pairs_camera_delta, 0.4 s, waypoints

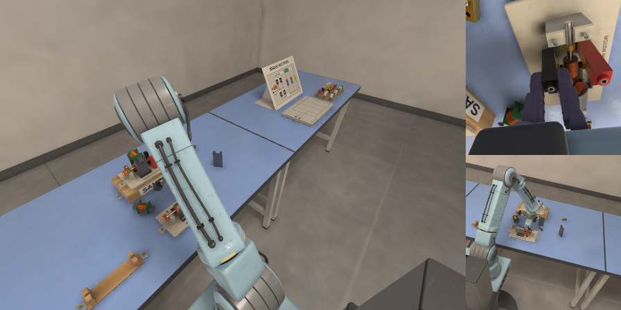R -189 139 800, 0 76 65, 76 43 -50, 15. Base. Camera 1457, 0 -76 -65

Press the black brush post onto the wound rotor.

position x=-2 y=-2 z=-1 rotation rx=-0.4 ry=+0.1 rz=-0.1 grip=+15 | base forward=+0 left=+0 turn_left=+0.0
